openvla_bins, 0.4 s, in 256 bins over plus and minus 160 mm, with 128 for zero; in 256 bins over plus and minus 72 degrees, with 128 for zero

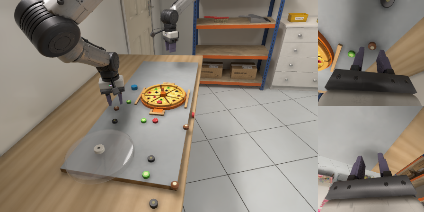R 68 -333 1183, 7 84 54, -41 -47 78, 35. L -185 -23 865, 6 84 54, -98 14 -11, 35. Base. Camera 495, -6 -84 -54

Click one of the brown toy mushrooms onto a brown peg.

128 128 128 128 128 128 95 128 138 135 128 128 128 94 128 128 128
